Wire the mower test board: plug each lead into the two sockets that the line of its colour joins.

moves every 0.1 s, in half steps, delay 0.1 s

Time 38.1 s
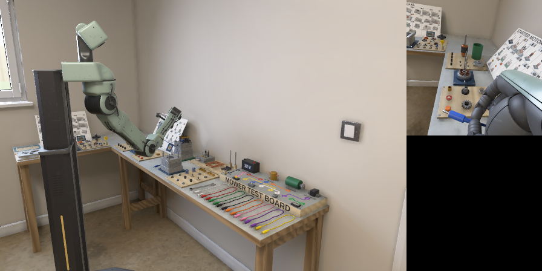C514 R416618743456590497483495598000t522549629i525564631m508554576r486551568e415614651

R464378510516518507500
R467384511516518507500
R475402508514516508500
R484432505510512505500
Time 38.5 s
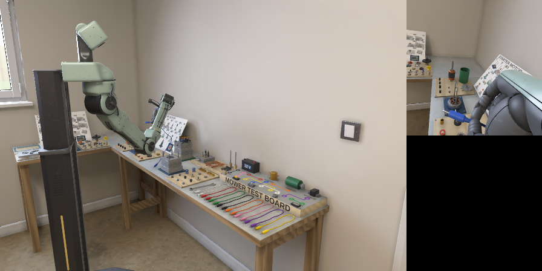C514 R408591746453587514498483598000t522549629i525564631m508554576r486551568e414611655

R495462503
R500484500501502502500
R500498500t504523484i505478484m500501499
Rt503520487i504481487m500501498r500501498
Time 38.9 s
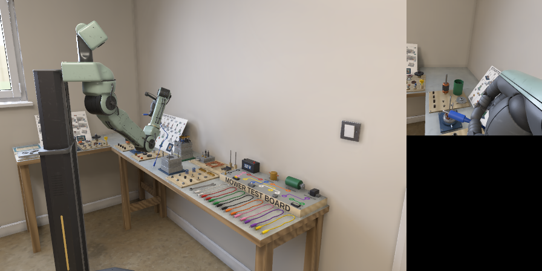C514 R407584746452586519503480598000t522549629i525564631m508554576r486551568e414610657

Rt502516490i503485490m500501497
Rt502513493i503488493m500500499
R502494499e501494497
R502484499t502513492m500500502r500500501e499484498
